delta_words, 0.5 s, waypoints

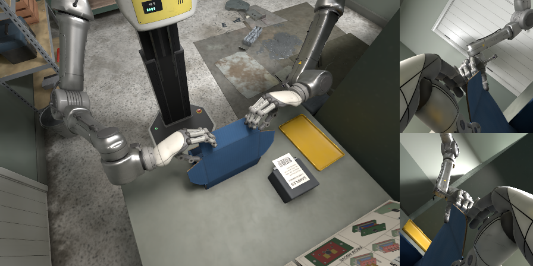R -10 537 266, 75 65 8, 56 -70 45, 62, tips 12 11 134, 24 88 135, 7 90 135, -12 90 131. L 160 538 348, -53 66 -54, 70 70 17, 52, tips 13 -18 134, 24 -86 136, 6 -87 135, -11 -90 131. Base. Camera 766, -3 86 51, 100 3 0

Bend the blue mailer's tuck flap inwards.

R left 7 down 14 away 25 tipnear 16 ccw 10 tipleft 9 close 3t501503500i502501501m500500500r500500500 L left 16 down 14 away 20 tipnear 3 cw 10 tipright 18 close 11t500496500i501507500m500506500r500513500
